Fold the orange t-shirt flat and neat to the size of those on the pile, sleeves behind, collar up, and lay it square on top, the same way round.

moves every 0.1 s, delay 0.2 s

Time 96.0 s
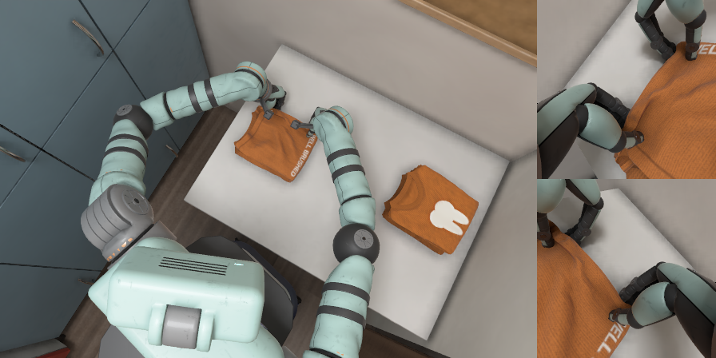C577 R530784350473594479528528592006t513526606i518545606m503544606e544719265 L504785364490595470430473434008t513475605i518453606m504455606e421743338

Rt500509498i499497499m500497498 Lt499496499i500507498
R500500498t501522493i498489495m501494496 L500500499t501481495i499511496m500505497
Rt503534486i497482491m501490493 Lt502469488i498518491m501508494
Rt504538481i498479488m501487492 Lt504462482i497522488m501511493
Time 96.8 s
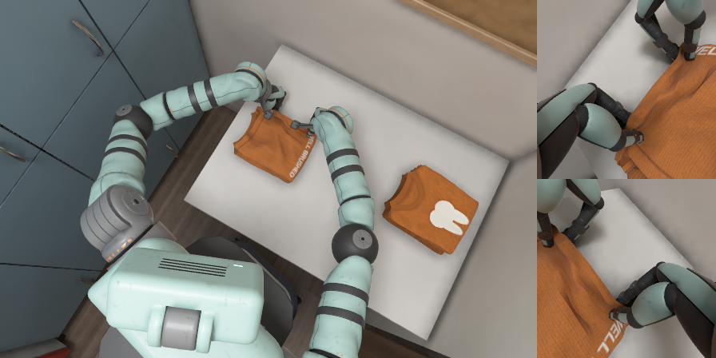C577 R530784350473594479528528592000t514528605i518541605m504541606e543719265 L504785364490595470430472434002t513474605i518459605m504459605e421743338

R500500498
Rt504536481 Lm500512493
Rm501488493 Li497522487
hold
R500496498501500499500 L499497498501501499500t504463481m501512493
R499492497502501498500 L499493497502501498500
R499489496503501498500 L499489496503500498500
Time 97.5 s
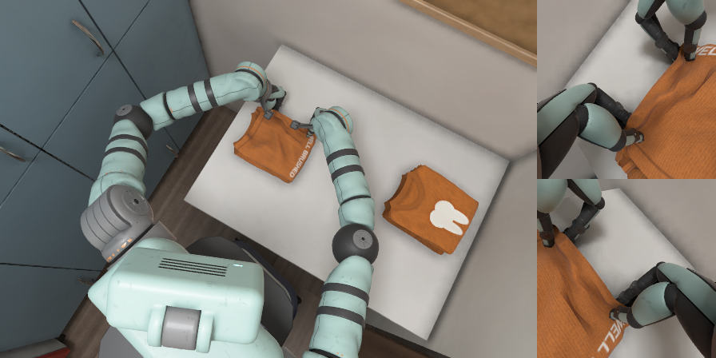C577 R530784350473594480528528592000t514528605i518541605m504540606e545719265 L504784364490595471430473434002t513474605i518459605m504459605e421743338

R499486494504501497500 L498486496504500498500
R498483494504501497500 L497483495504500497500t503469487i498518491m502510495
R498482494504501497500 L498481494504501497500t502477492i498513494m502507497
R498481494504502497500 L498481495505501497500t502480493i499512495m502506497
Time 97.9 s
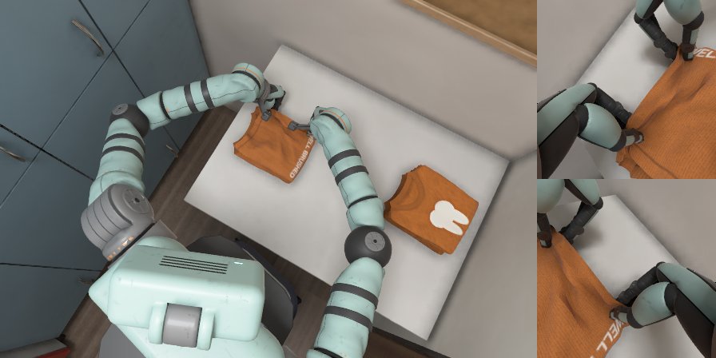C577 R529780349477596485531522593000t514528605i518541605m504540605e552716263 L503780363493597475429478433002t513474605i518459605m502460605e417742339

R498481494504502496500 L498481495505500496500t502479494m501507497
R498482494505501496500 L498481495504500496500t501479493
R498482495505501497500 L498482495504501497500
R498483495504501497500 L498483495504501497500
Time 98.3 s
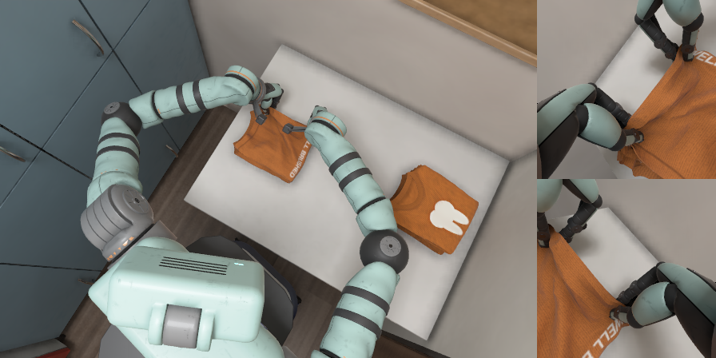C577 R528772347482598492534514593000t514528605i518541605m504540605e558711261 L502772361499598482427487432002t513474605i514459605m504460606e414740339

R498485495503501497500 L498484496504500497500
R499487496502501498500 L498487497503500498500
R499490497502501499500e501492500 L499491497502500499500
L500494497m501507496
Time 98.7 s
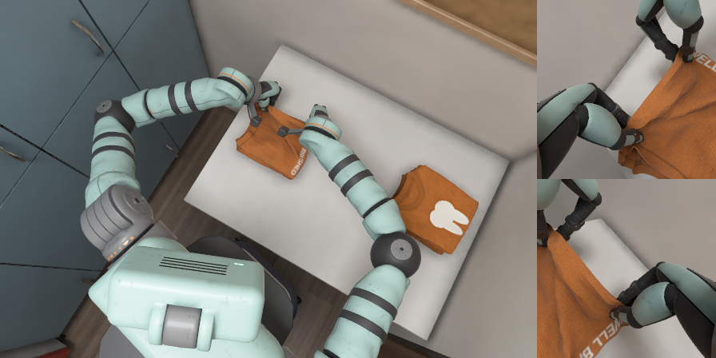C577 R528766346487599498536507593000t514528605i518542605m504540606e561707260 L502766360503599488427495432002t513474606i514459605m503460606e411738339

R500497498
hold
hold
hold
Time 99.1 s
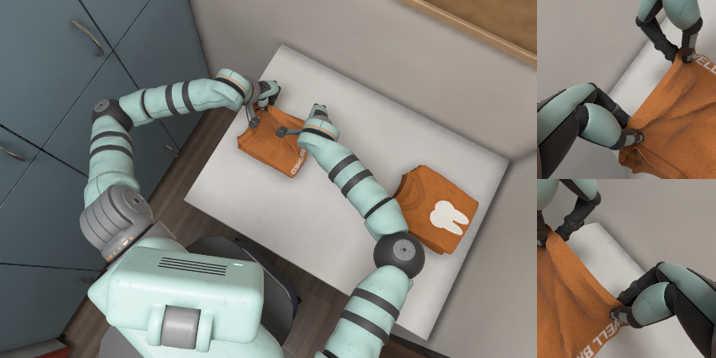C577 R527764346487599499537506593000t514528605i518542605m504540606e561706260 L502764360504599489426496432002t513474606i514459605m505460606e411738339

R500494498500500499500 L499494498501500499500
R499490497501501498500 L499489498502500499500
R499487496502501498500 L499486497502501499500
R499485496502501499500 L499485497502501498500
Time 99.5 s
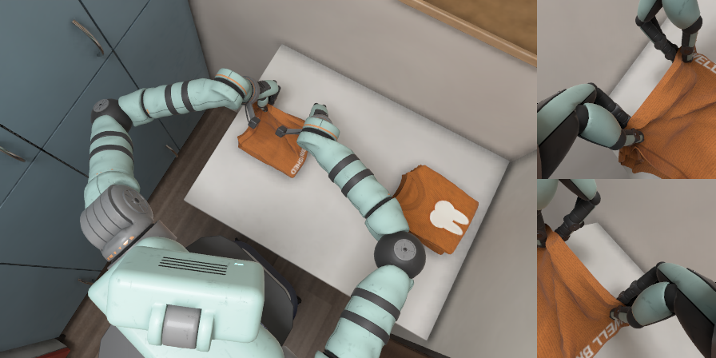C577 R527762345489599500538505593000t514529605i518542605m504540606e561704260 L501762360505599491426497432002t513474606i514459605m505460606e410737340

R499483496502501499500 L499484497502500498500e499499501
R499483497502501498500 L499483497502500498500
R499482497502502497500 L500481497502500498500
R500481497502502497500 L500480497503501497500
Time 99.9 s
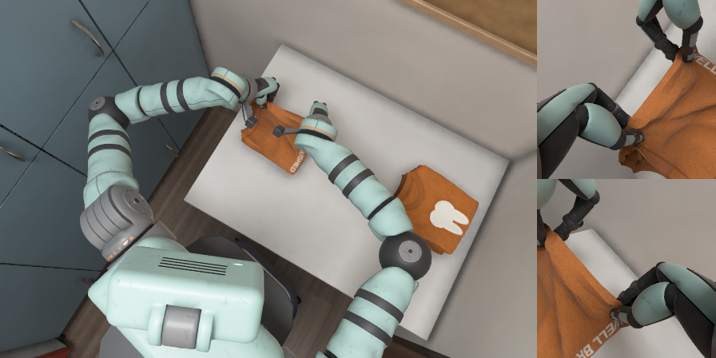C577 R527756345491600503539501592000t514529605i518542605m504540606e562700259 L501756359508599494426501433002t513474605i514459605m505460606e410735340

R500480496503501498500 L500480497503501497500
R501480497503502497500 L500480497503501497500
R501480497503502497500 L501480497503500497500
R502480497503502497500 L502480497503500497500
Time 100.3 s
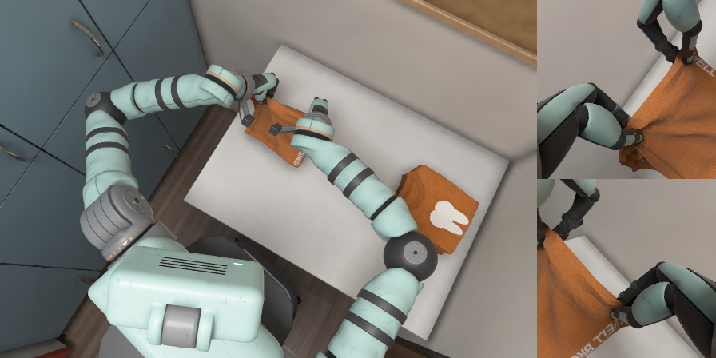C577 R527748344496600507542495591000t514529605i518542605m504540606e563695259 L501748358512599498425508434002t513474605i514459605m505460606e409732342

R506479497503502497500 L506479497503501497500
R511479496502502497500 L511479496503501497500
R516480494502501497500 L516480495503501497500
R520482494503501497500 L520482494503501497500
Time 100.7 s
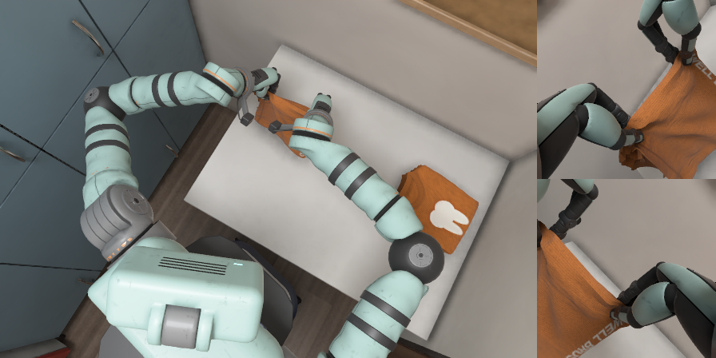C577 R530739343500599511544490589000t514529605i518542605m504540606e565690257 L504739358517599502425514435002t513474605i514459605m505460606e411728344

R521486493503502497500 L521486494503501497500
R521490493502502497500 L521490494503501497500e523506503
R520493493502502498500e510495490 L520493493503501497500
R519495493502502498500 L519495493
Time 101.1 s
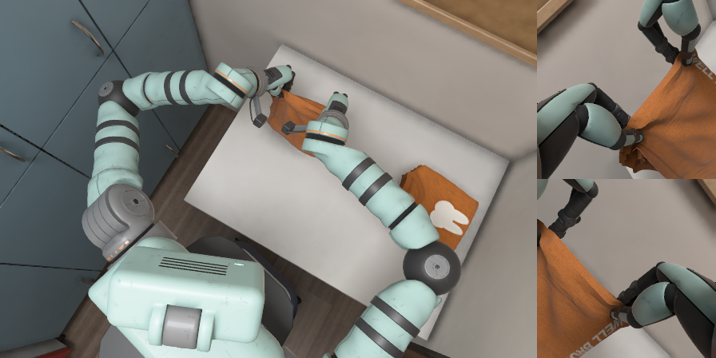C577 R539733341505599515545484588000t514529605i518542605m504540606e570687253 L513734356521598506425520437002t513474605i514459605m505460606e420728346

R518496492502501498500 L518495493502501499500
R518497492502501498500 L518496492502501498500
R519497492 L519496492502500498500
R518497492501502499500 L518497492502500498500
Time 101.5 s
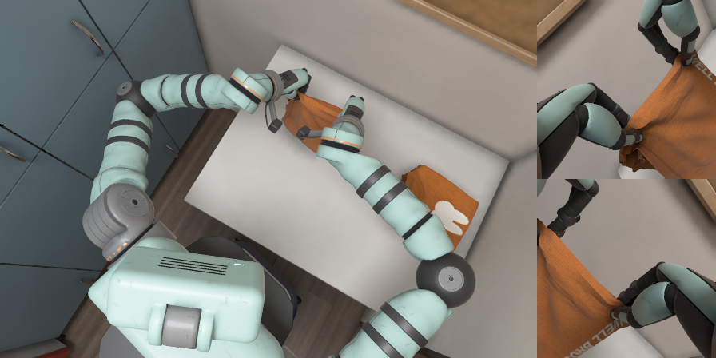C577 R548732339508598518547480586000t514529605i518542605m504540606e574686248 L522732353523597508425524438002t513474605i514459605m505460606e429729347

R517497493501502498500 L517497493
R516498493501501498500 L515497493502501499500
R514498493501501499500 L514498493502501499500
R513498493501501499500 L513498494502500499500
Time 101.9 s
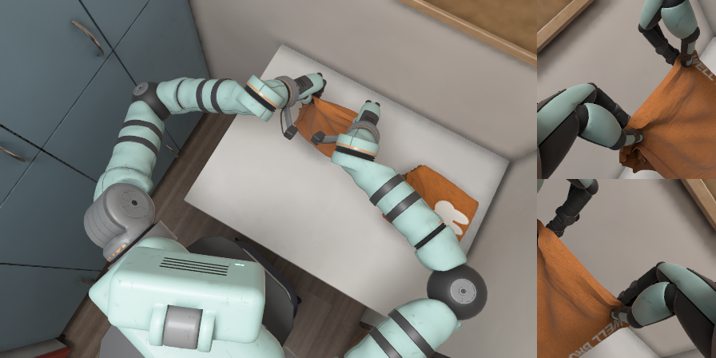C577 R555732336511598519548478585000t514529605i518542605m504540606e578686243 L530732350525596511425526439002t513474605i514459605m505460606e437730346

R511499494501501499500 L511498494
R509499495 L509498495501500499500
R505498497
hold
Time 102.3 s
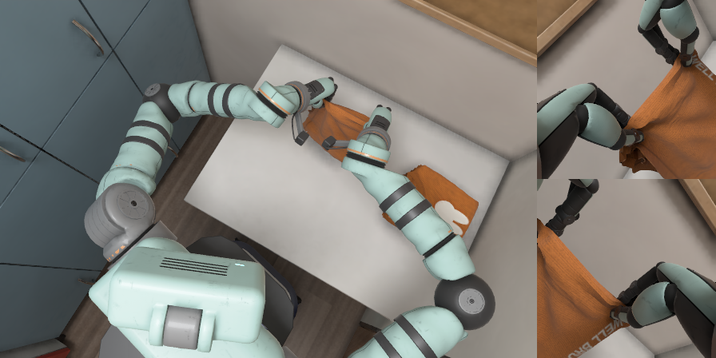C577 R561732334512597520549477584000t514529605i518542605m504540606e581687240 L535732348526596512425528440002t513474605i514459605m505460606e442731346

R499498498501500499500 L499498499
hold
R500498499500500500500
hold
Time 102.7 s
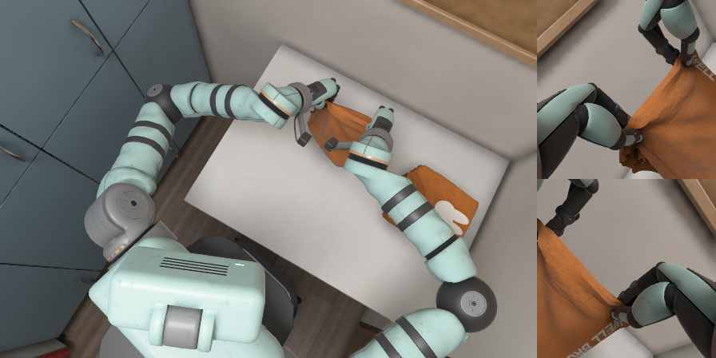C577 R561732334513597521548476584000t514529605i518542605m504540606e581687239 L535732348527596513425529440002t513474605i514459605m505460606e442731345

hold
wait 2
R499499498e501517502
Re503539501
R500499499e500551502
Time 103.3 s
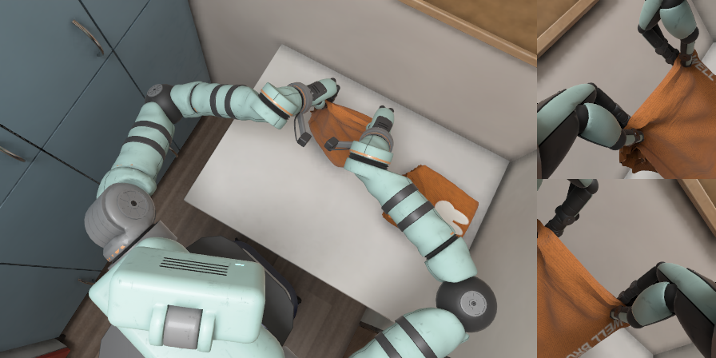C577 R561731334512597521549476584000t514529605i518542605m504540606e581690240 L535732348527596513425529440002t513474605i514459605m505460606e442731346

Re494554503
Re488554505
Re482553506
Re475552508
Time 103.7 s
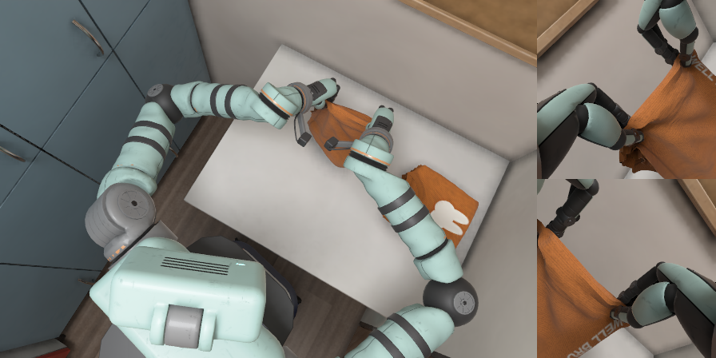C577 R561731334512597520548476584000t514529605i518542605m504540606e579712241 L535732349527596513425529440002t513474605i514459605m505460606e442731346

Re469548509
Re464543510
R500499498e466533509
Re481517505
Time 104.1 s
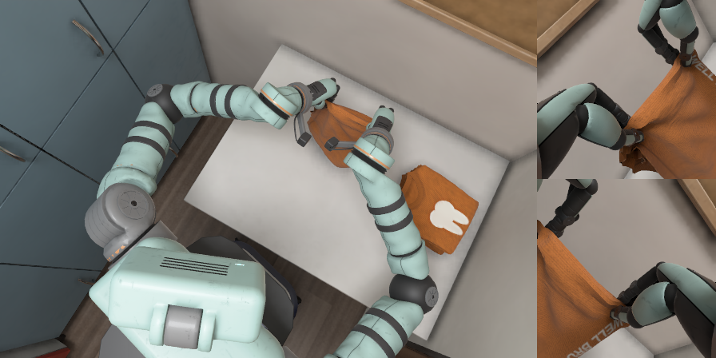C577 R561731334512597521548476584000t514529605i518542605m504540606e566733245 L535732348527596513425529440002t513474605i514459605m505460606e442731346

hold
hold
hold
hold
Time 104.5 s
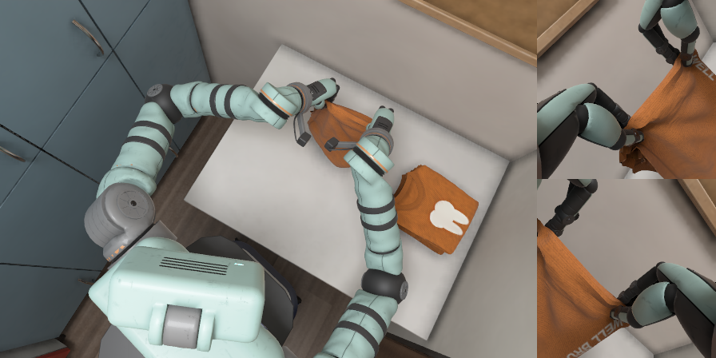C577 R561732334512597521549476584000t514529605i518542605m504540606e561737246 L535732348527596513425529440002t513474605i514459605m505460606e442731346

hold
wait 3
Re490506503
Re476514507
Re468516509
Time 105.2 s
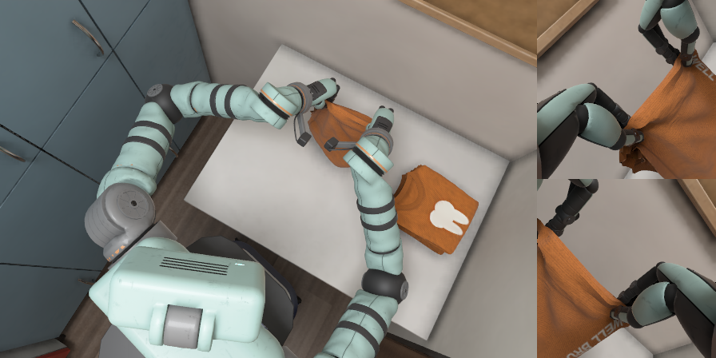C577 R561731334512597521549476584000t514529605i518542605m504540606e560738247 L535732349527596513425529440002t513474605i514459605m505460606e442731346

Re466514509
Re470510508
hold
hold
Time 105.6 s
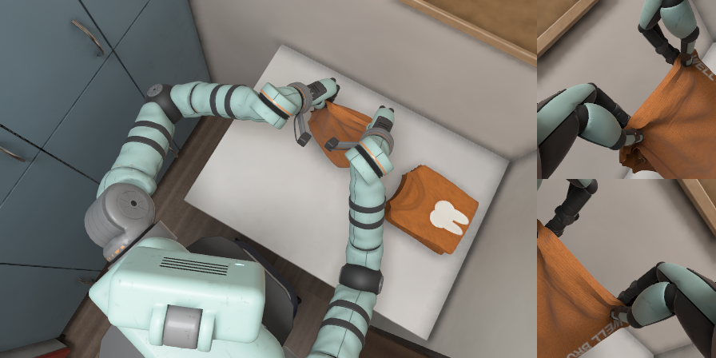C577 R561731334512597521548476584000t514529605i518542605m504540606e545745251 L535732349527596513425529440002t513474605i514459605m505460606e442731346

hold
hold
hold
R504497498501500499500 L504496498501500499500
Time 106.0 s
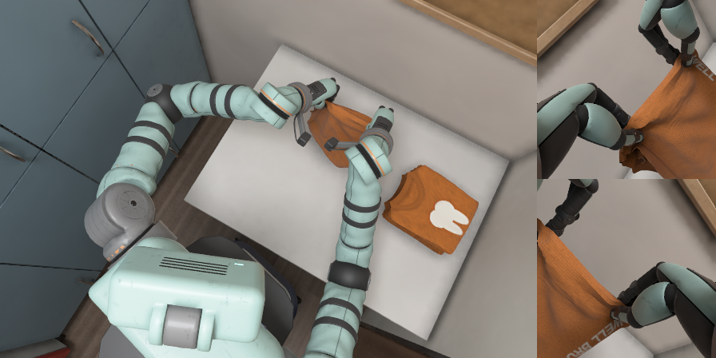C577 R561732334512597521548476584000t514529605i518542605m504540606e545745251 L535732349527596513425529440002t513474605i514459605m505460606e442731346

R509495497502500499500e512497496 L509494497502500499500
R513493496502501499500e519495494 L513493496502500499500
R516492495503501499500e524493493 L515492495502500499500
R517492495503500499500e526493491 L517491495503500499500
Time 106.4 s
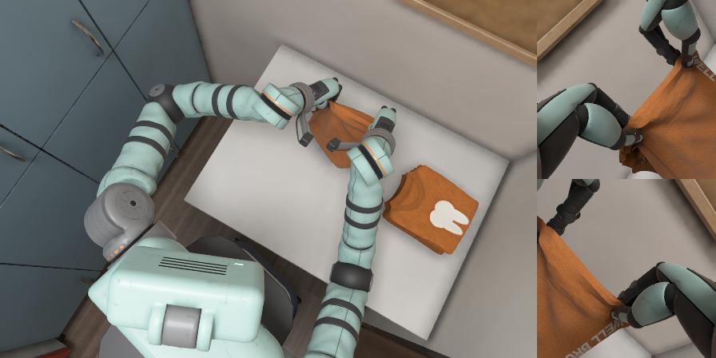C577 R563730333513597522548474584000t514529605i518542605m504540606e549744250 L538730348527595514426530441002t513474605i514459605m505460606e446730345

R519491495503500499500e527491489 L519491495503500498500
R521491494503500498500e527490487 L520491495504500498500
R522492494504500498500e526491486 L522492495504500498500
R523493493504501499500e521494486 L524493494504500498500t502476491i502514494m499508496
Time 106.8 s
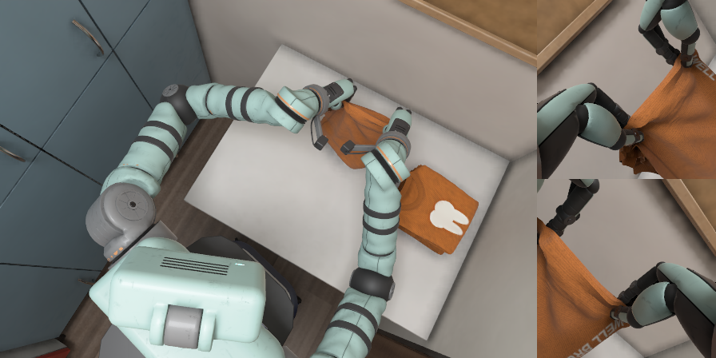C577 R572727332516595526548470582000t514529605i518542605m504540606e560740245 L546727347529594518426534442002t513474605i514459605m505460606e454729344

R525495493504501499500 L525494494504500497500t502473489i501516492m500509495
R527496494504501498500 L526496494504500497500t503470487i501518491m501510494
R527498493504501498500 L527498494504500498500t503467484i499520489m503510493
R527498493504501498500 L528498493504500498500t503464482i497522488m503511493
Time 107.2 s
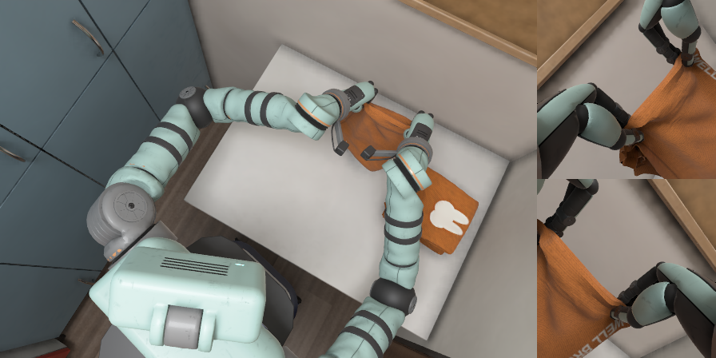C577 R583725330518593531549464580000t514529605i518542605m504540606e568739239 L557725345532592523427540444001t514473605i517459605m502460606e464727341

R528498493504501497500 L528498493504500498500t503463481i497523487m503512493
R528498493504501497500 L527497493504500497500
R527498493504501498500 L527498493504500497500m502513492
R526498493504501498500 L527498494504500498500
